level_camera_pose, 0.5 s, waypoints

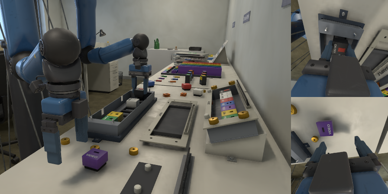R -171 250 461, 0 100 0, -28 0 -96, 94. L -22 255 1014, 0 100 0, 96 1 -29, 44. Base. Camera 1118, 0 27 96, 100 -2 0
R457563365500600500472500404094 L494564503500600500596501471044 B500500500

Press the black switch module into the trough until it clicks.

L494572504500600500596500471034
